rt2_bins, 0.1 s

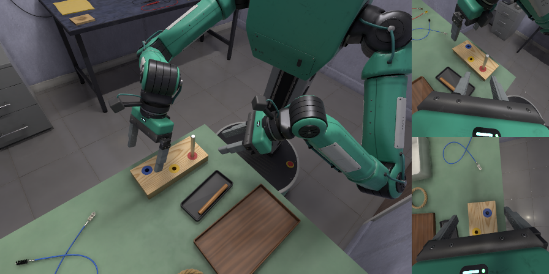R 706 -67 119, 42 7 -90, -7 -99 -11, 110. L 547 76 152, 35 -67 -65, -89 -46 -1, 48. Camera 890 259 617, -52 -38 -76, -65 76 7

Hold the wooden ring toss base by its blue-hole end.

0 129 130 119 122 135 122 0 130 121 121 132 130 123 143
